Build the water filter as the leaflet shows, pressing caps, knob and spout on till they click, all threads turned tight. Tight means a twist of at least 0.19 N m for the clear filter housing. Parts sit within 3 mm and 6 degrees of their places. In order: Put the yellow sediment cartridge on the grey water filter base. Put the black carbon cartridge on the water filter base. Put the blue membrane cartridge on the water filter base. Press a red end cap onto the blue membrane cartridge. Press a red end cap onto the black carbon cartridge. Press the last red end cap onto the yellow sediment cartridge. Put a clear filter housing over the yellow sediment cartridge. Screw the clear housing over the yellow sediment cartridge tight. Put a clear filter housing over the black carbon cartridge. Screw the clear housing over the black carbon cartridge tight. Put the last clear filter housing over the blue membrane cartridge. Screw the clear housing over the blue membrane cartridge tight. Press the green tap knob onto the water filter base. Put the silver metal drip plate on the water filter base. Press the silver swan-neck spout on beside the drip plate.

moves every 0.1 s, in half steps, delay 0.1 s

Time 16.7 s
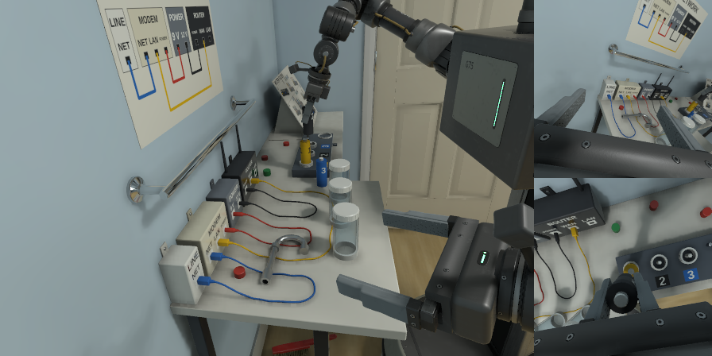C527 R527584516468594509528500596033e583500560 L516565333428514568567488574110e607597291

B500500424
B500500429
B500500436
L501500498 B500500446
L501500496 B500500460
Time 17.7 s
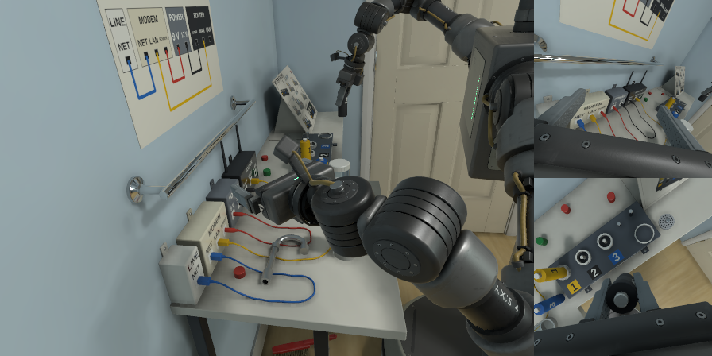C527 R559584549473594519557500582033e622500573 L492565379452514587586488549110e569597308

hold
hold
hold
R496502499
R480510492500496500500
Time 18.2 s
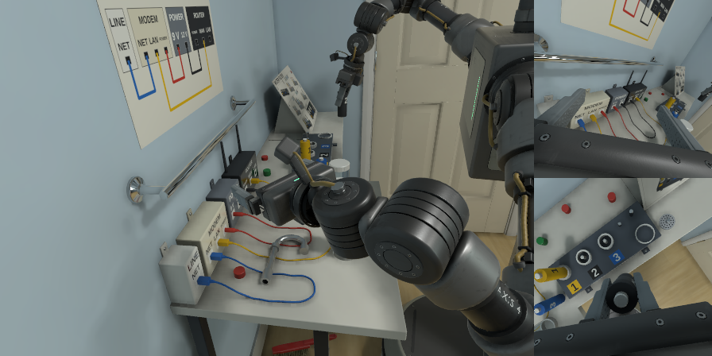C527 R558584549473594519557500582033e621500573 L492565379452514587586488549110e569597308

R459524483500490500500
R433538471500482500500
R414548466500476500500
R405554461500472500500
R405556461500472500500
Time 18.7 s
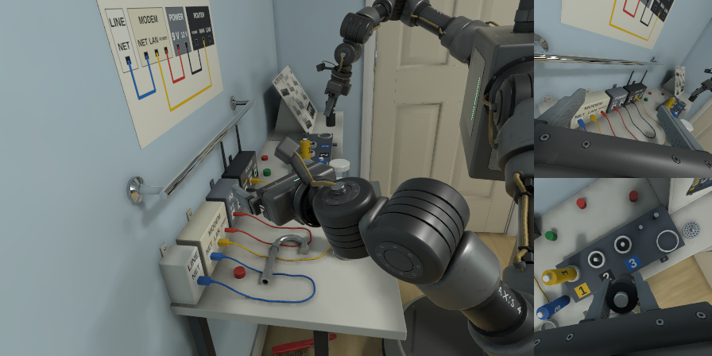C527 R542593542471595514543500590033e607506568 L492565379452514587586488549110e569597308

R409556464499472502500e429540464
R416556466499476502500
R439552475499482502500
R463544485499490502500
R485526495
